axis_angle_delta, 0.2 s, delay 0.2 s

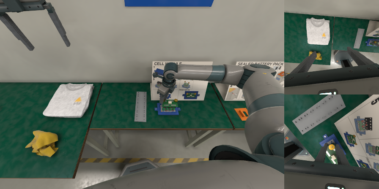R 524 -255 901, 0 0 -100, 60 -80 0, 34. L 637 258 1300, 0 0 -100, 0 -100 0, 128. Base. Camera 129 -17 1533, 59 -13 -79, -22 -98 0

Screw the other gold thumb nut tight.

right position: 0.0 0.0 0.0; rotation: 0.30 0.95 0.09 0.1; gripper: 0.0
left position: 0.0 0.0 0.0
base: 0.0 0.0 0.0
